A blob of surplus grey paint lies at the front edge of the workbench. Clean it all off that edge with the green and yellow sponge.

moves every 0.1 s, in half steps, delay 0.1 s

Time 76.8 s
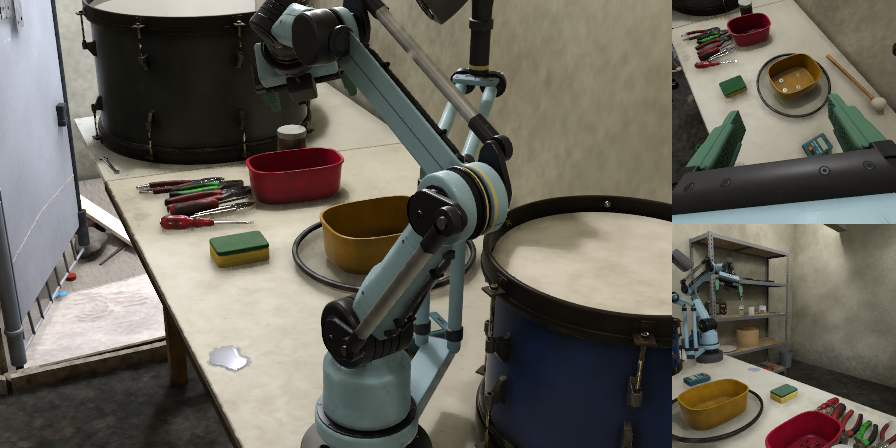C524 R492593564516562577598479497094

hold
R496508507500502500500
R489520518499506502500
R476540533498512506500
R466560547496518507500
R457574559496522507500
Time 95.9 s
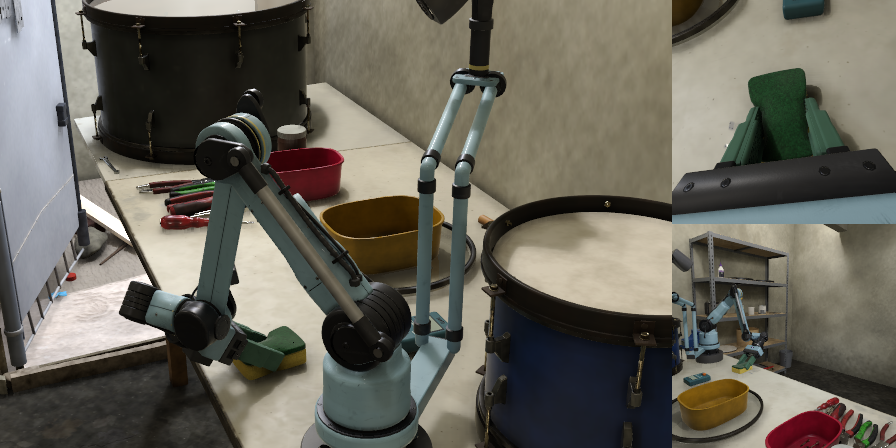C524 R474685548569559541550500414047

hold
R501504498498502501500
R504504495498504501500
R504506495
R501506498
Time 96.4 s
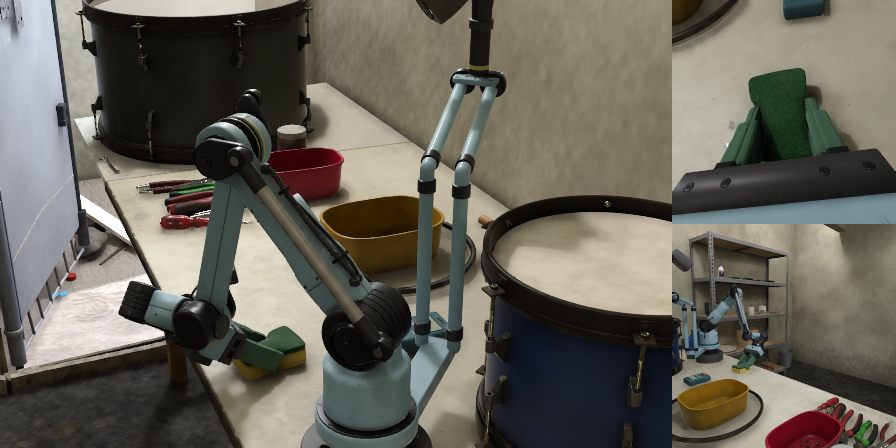C524 R474685548569560540550500414047

R497502503498498501500
R493490517498496501500
R490478530
R484480543500496500500
R479488552500494500500
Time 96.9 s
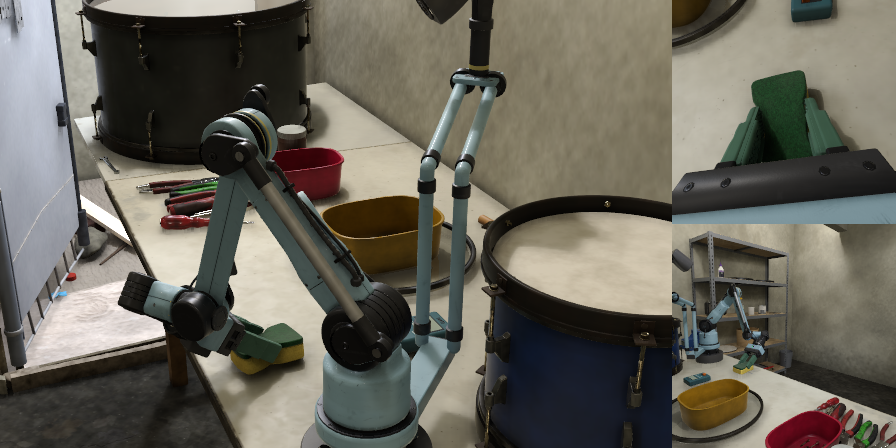C524 R473683552569560541551500414046

R478498558500492500500
R478502556500492500500
R482516545500494500500
R485526533
R490524520
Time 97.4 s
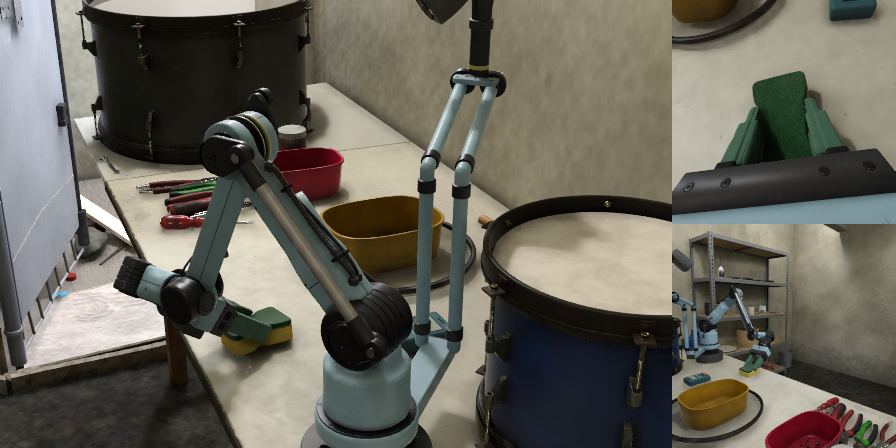C524 R469684564567560544555500417046

R494514513
R497506503
R500504500501498502500
R505504497
R507504498
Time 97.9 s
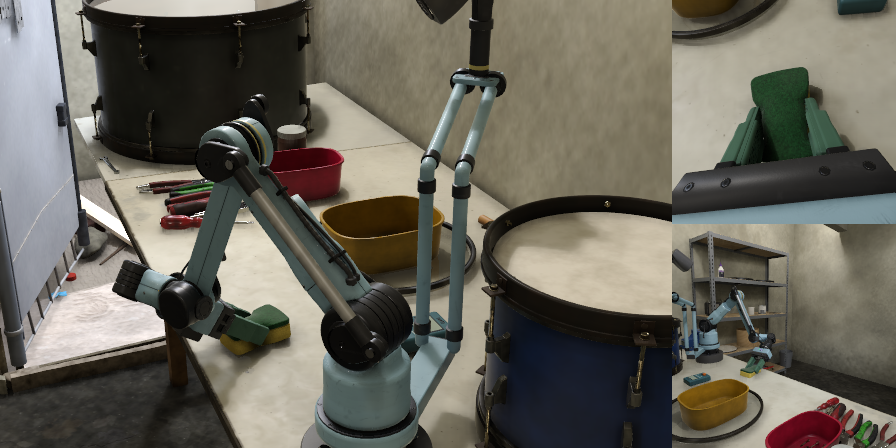C524 R468685566566560545556500417047

R506504502
R504504507
R504504509
R504504509
R505504505
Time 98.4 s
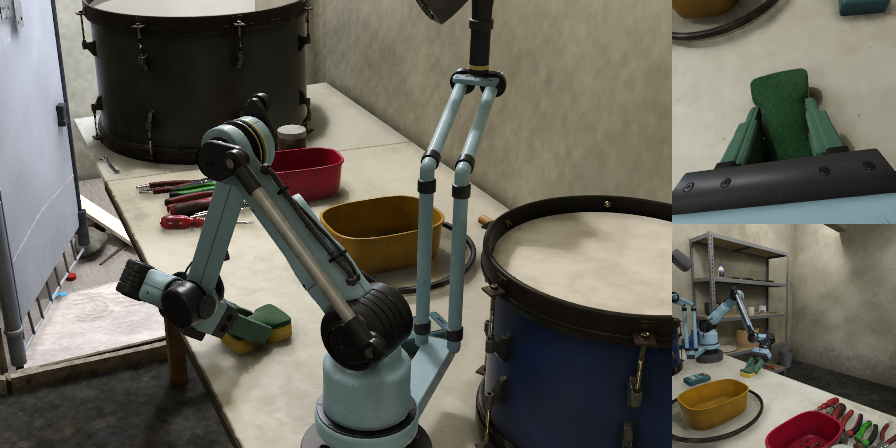C524 R469685566566560545556500417047

R508504502
R510504501
R513504499
R510504503
R507504506
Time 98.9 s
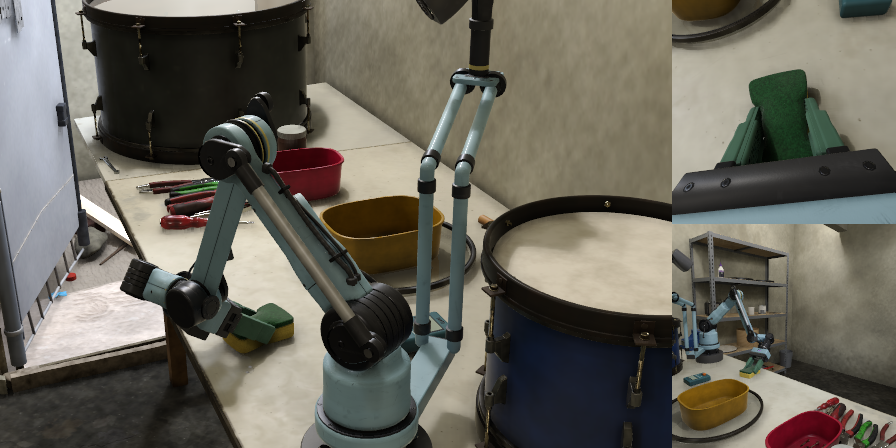C524 R470685567566560545556500417047

R504504509
R504504509
R505504505
R506504500
R507504496
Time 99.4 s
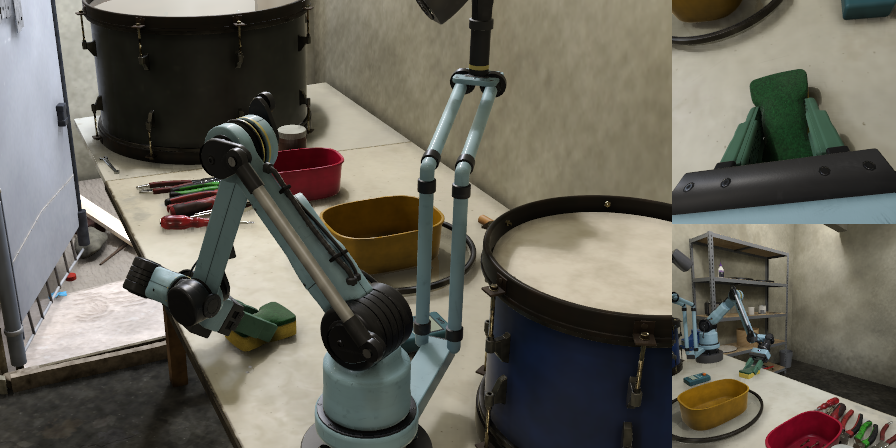C524 R471685568566560545556500417047

R505502495
R498486499
R486466506498500499500
R459450520498500501500
R431444531497500503500
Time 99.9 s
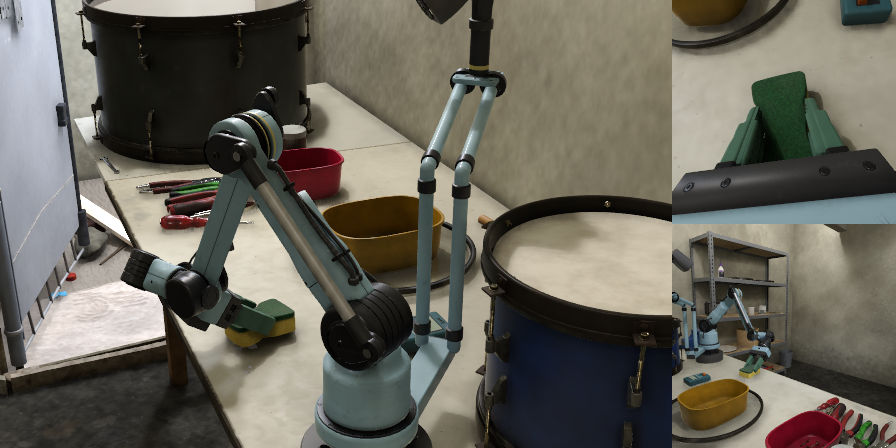C524 R469681568566561545556500417046

R408454541496500505500
R401470543
R417484539499500504500
R438490529
R469496514
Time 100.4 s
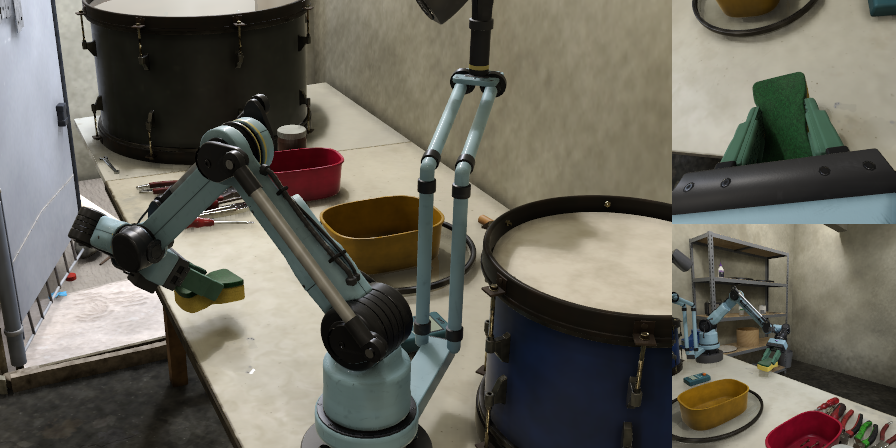C524 R449673578564564543556500417046

R488500505499498502500
hold
R500500500
hold
R506500493500500500496
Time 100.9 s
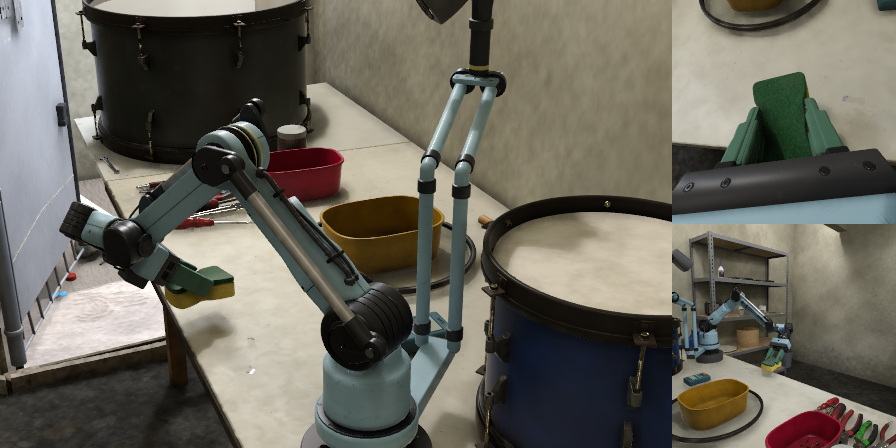C524 R446672579563564543556500417046

R515502483501500498500
R532506465
R550510447503502497500
R566512433503502497496
R571512428504502495500
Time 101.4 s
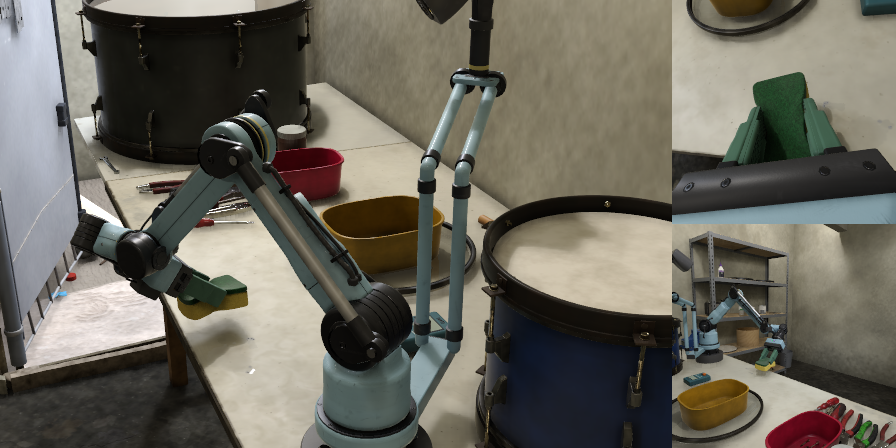C524 R452673573564563544556500417044

R572512424502502494496
R572512424502502494500
R564522432501502496496
R550538447501502496500
R530548467
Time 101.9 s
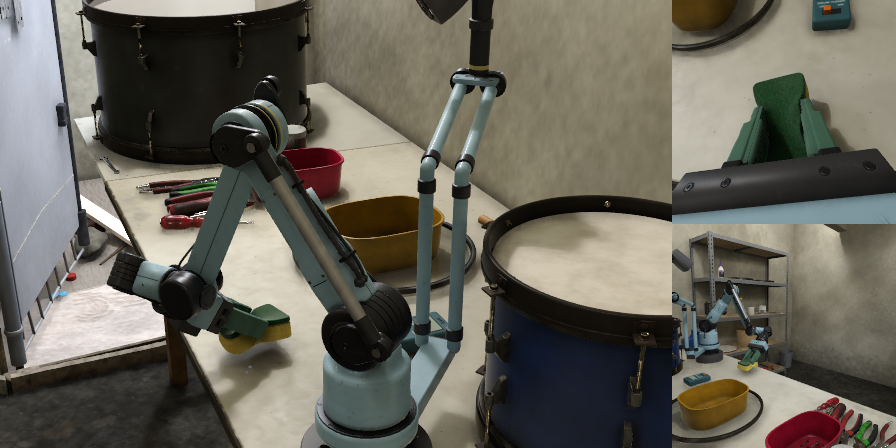C524 R470678554567560545556500417038

R514548485501502498500
R505534495500502500497
R500520500
hold
hold
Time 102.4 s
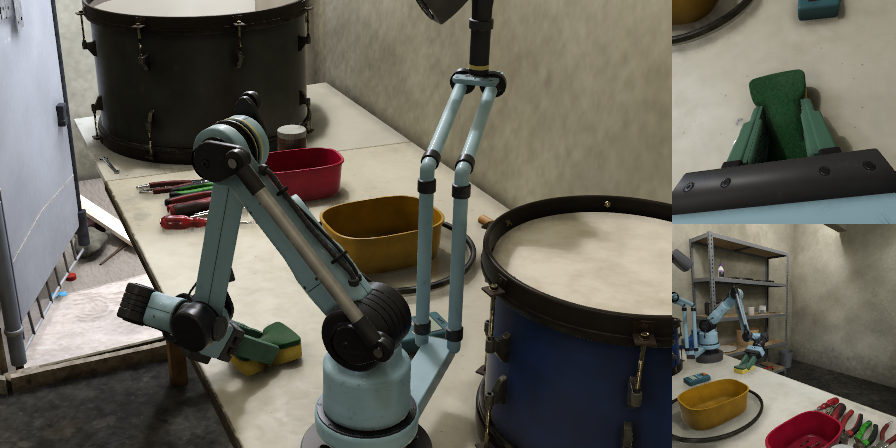C524 R473685551568558545555501416038

hold
hold
R502508501
R504508501498502501500
R504508501498504501500
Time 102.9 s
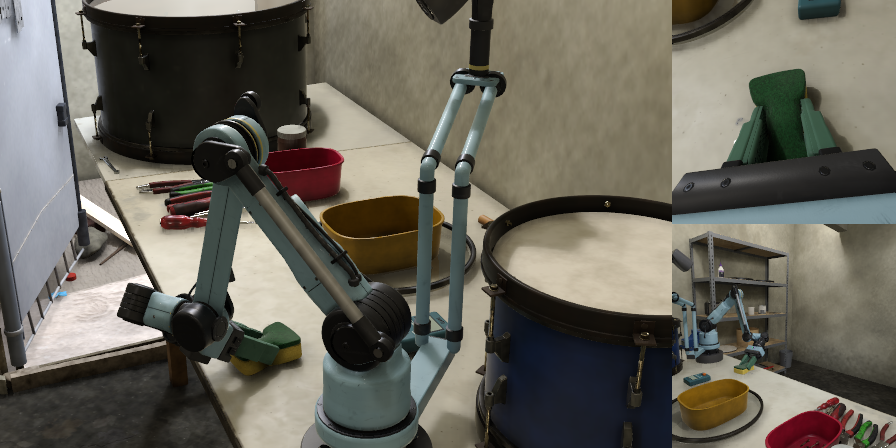C524 R473685551568558545555501416038

R505508504
R505506504
R507506504
R507506504
R507508504498504499500
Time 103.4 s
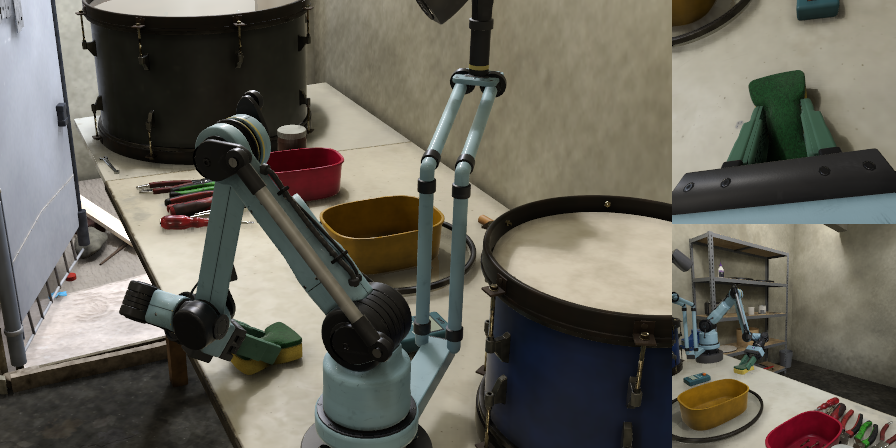C524 R474685552568559544554501416038

R507506504
R507506504
R509506506
R509506506
R509506506
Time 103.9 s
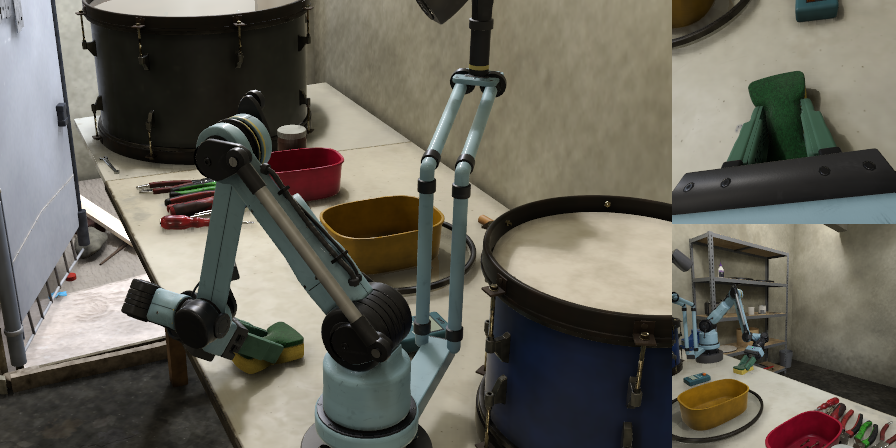C524 R475685552569558543552501415038

R509506505
R509506505
hold
hold
R503506503
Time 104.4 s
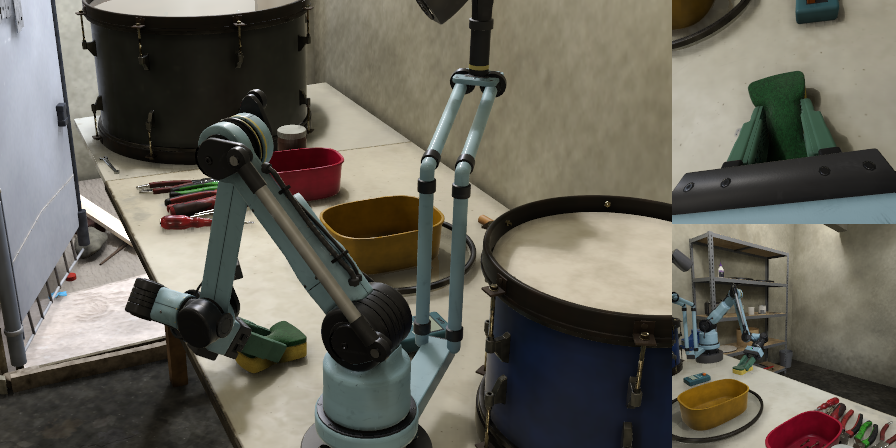C524 R476685553569559543552501415038

R504498509
R503484519498500499500
R502478532498498499500
R499484541500496500500
R498494547500494500500
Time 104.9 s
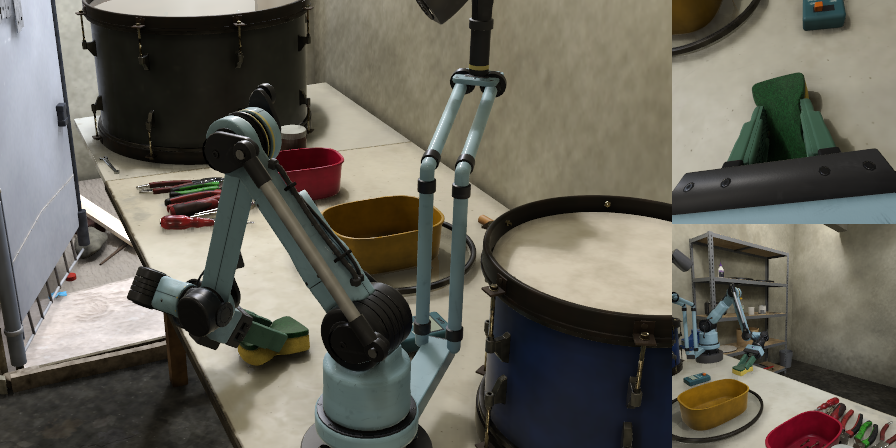C524 R476683556569559543553500415037

R497498549
R499508543500496500500
R499522533500496500500
R499528520
R499520510
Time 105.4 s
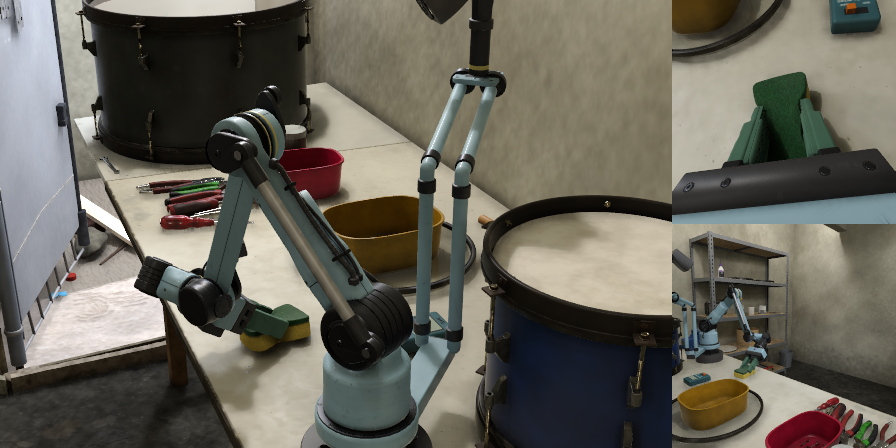C524 R476683566567559545556500417037

hold
hold
hold
hold
hold
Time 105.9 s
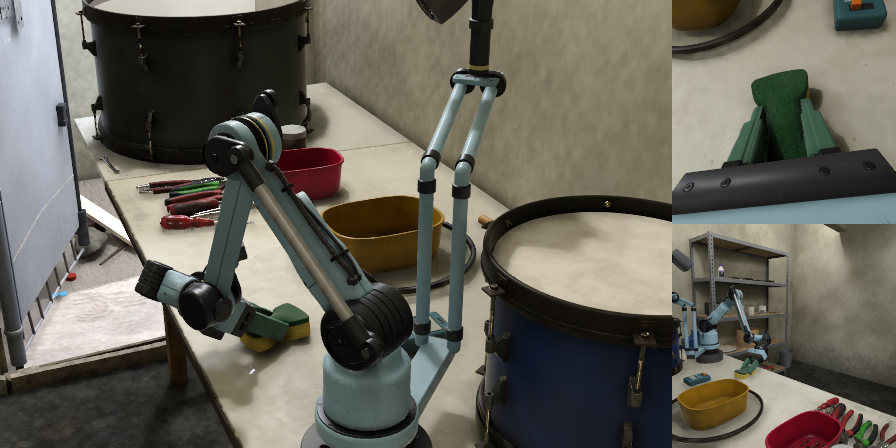C524 R476685567567559545556499417038

R501506504
hold
R503506505
R503506505
R505506505
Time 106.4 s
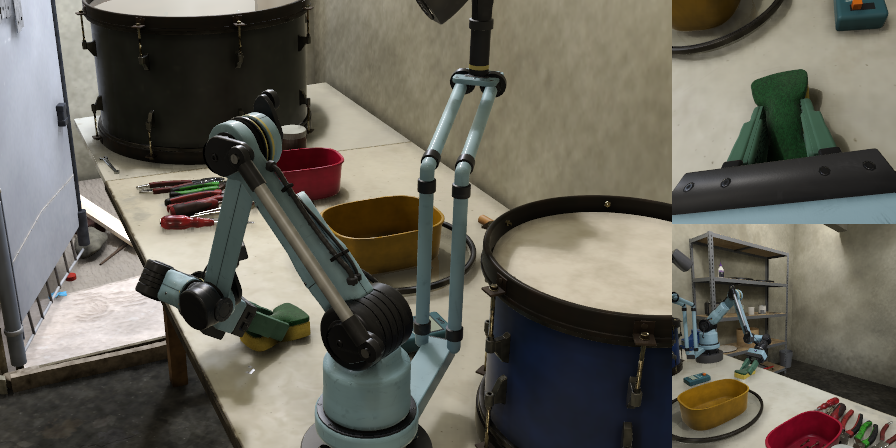C524 R476685567567559545556499417038

hold
R505506504
R505506504
R505506505
R505506505
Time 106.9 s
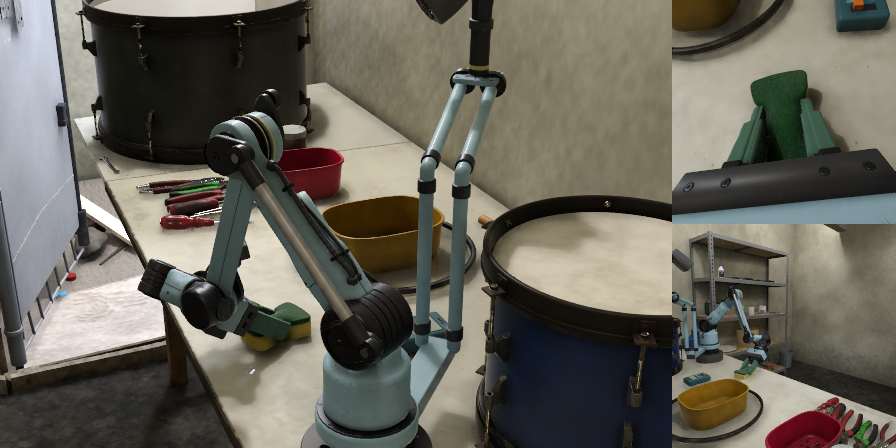C524 R476685568567559545556500417038

R505506505
R505506504
hold
hold
hold
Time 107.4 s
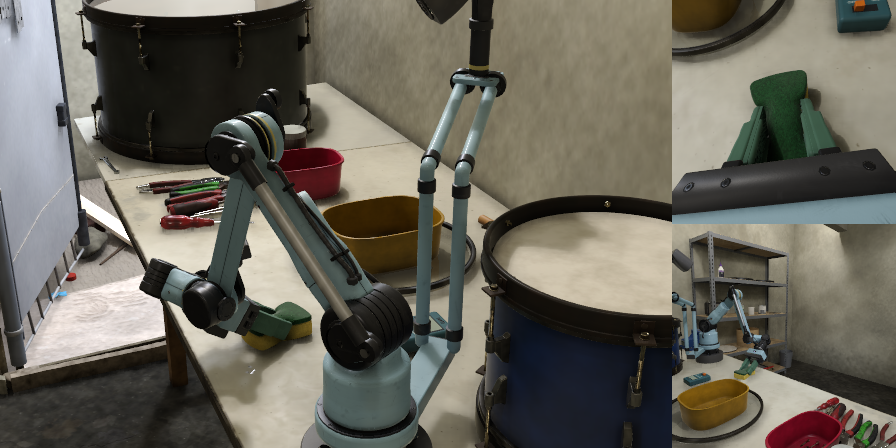C524 R477685568567559545556500417038

R499496504
R492480508
R475460514499500502500
R451442522499500504500
R428436530499500504500
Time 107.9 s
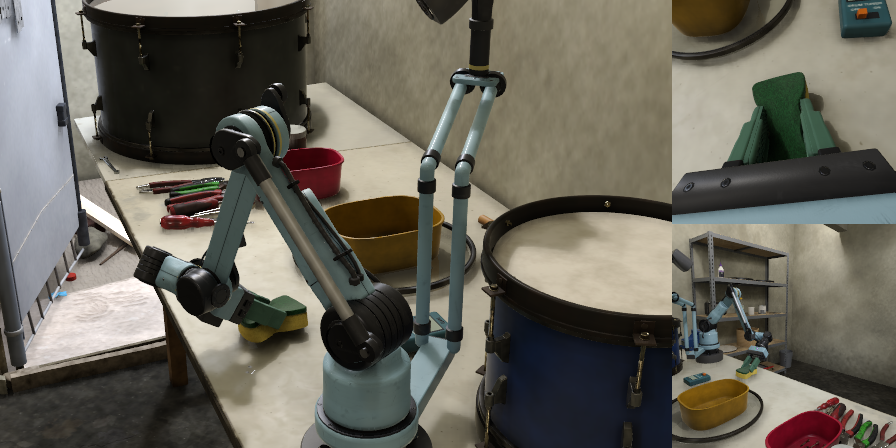C524 R474680570566560545556500417037

R413444536497500503500
R425462533497500503500
R458482518
hold
hold
